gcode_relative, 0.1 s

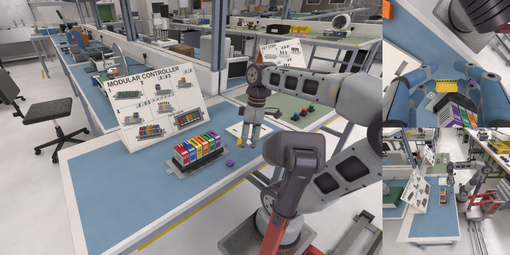R 502 -8 62, -4 11 -99, -65 75 11, 23, tips 18 -20 147, 18 20 147, -18 26 148, -18 -26 148. Base. Camera 137 493 520, 69 -46 -55, -57 -82 -4

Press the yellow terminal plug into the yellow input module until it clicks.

G91 G1 X8.3 Y11.9 Z19.6 A4.2 B4.1 C-8.4 S23.1
M100 (middle) 0.0 -1.1 -1.0
M100 (ring) 0.0 1.0 -1.0
